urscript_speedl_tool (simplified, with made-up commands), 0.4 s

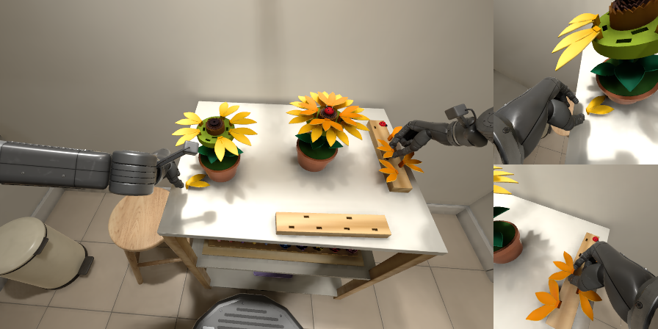R 417 500 431, -46 89 -8, 1 10 100, 1, tips 15 35 125, 16 59 125, 6 44 72, -10 41 64, -21 39 58. L -184 505 344, 20 98 8, 41 -1 -91, 13, tips 14 -27 125, 15 -66 126, 7 -44 74, -10 -41 66, -21 -39 59. Base. Head 5 49. Camera 1357, 0 79 61, 100 1 0

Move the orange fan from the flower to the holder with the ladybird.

right: speedl(in_tool([-0.007, -0.001, 0.014, 0.00, 0.00, 0.00]), a=5)
right: rq_move(255)
right: set_thumb([0.000, 0.000, 0.000])
right: set_index([0.000, 0.000, 0.000])
right: set_middle([0.000, 0.000, 0.000])
right: set_ring([0.000, 0.000, 0.000])
right: set_little([0.000, 0.000, 0.000])
left: speedl(in_tool([0.000, 0.000, 0.000, 0.00, 0.00, 0.00]), a=5)
left: rq_move(220)
left: set_thumb([0.000, 0.000, 0.000])
left: set_index([0.000, 0.000, 0.000])
left: set_middle([0.000, 0.000, 0.000])
left: set_ring([0.000, 0.000, 0.000])
left: set_little([0.000, 0.000, 0.000])
set_base([0.000, 0.000, 0.000])
set_head([0.00, 0.00])
